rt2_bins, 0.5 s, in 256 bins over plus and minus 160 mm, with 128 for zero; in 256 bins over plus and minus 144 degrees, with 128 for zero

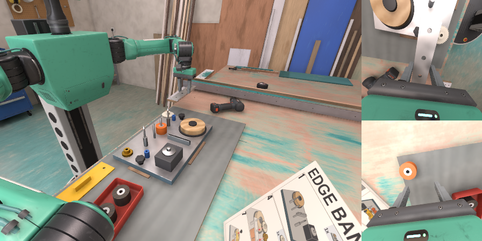R 736 -460 893, -1 1 -100, -100 -2 1, 68. L 473 319 968, 0 0 -100, -100 0 0, 43. Base. Camera 891 -487 1317, -41 75 -51, 88 48 -1

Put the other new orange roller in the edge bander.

0 151 103 118 128 128 127 97 128 128 128 128 128 128 177 128 128 128
